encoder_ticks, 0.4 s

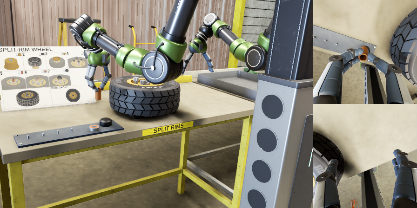R joints 3 13 104 34 -101 117, 555 -197 187, 1 -8 -100, -34 -94 7, 126, tips 0 -75 146, 12 74 147, -12 74 147. L joints 25 11 101 43 -112 94, 506 341 157, 4 1 -100, 23 -97 0, 12, tips 0 14 145, 12 -12 146, -12 -18 146. Torso joints 768. Base. Camera -568 777 436, 80 -53 -29, -54 -84 5
2084,2200,3227,2438,900,3384,126,0,-75,146,12,74,147,-12,74,147,2333,2172,3198,2540,772,3118,12,0,14,145,12,-12,146,-12,-18,146,768,0,0,2048

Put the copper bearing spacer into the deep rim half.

2085,2200,3227,2438,900,3384,126,0,-75,146,12,74,147,-12,74,147,2168,2216,3229,2553,774,3259,0,0,5,142,12,-6,144,-12,-9,143,768,0,0,2048
